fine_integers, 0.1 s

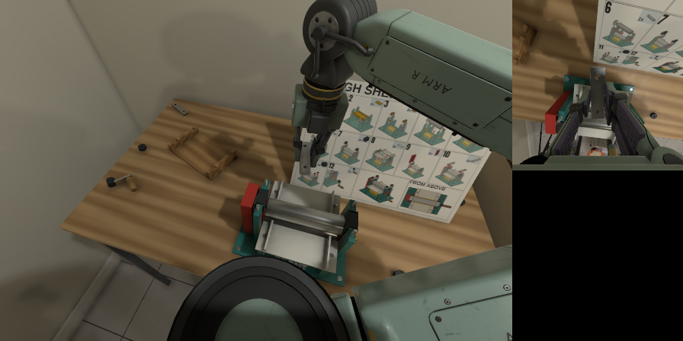R 554 -96 989, 0 -1 -100, -10 -100 1, 21. Base. Head 2 52. Camera 231 2 1340, 62 2 -79, 3 -100 0
55414,-9612,98870,31315,-1506,50,2143,0,0,0,274,9071

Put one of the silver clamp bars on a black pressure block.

51273,-12122,100663,31247,-2442,-74,1220,0,-7,-3,268,9071
